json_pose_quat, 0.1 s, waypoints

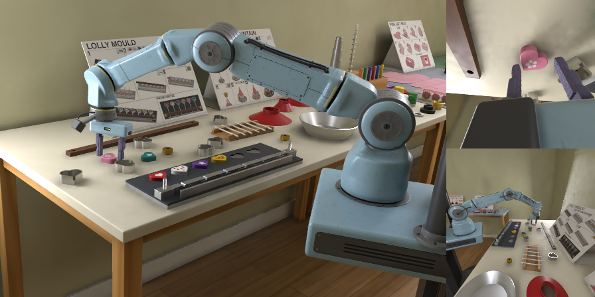R 753 -21 805, 0 9 -100, -100 1 0, 50. Base. Camera 145 1149 1303, 22 -91 -34, -96 -26 7
{"arm": {"position": [0.753, -0.021, 0.805], "rotation": [0.032, -0.701, 0.712, 0.033], "gripper": 0.050}, "base": [0.000, 0.000, 0.000]}

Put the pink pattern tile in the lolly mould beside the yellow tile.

{"arm": {"position": [0.753, -0.021, 0.802], "rotation": [0.032, -0.703, 0.710, 0.033]}}
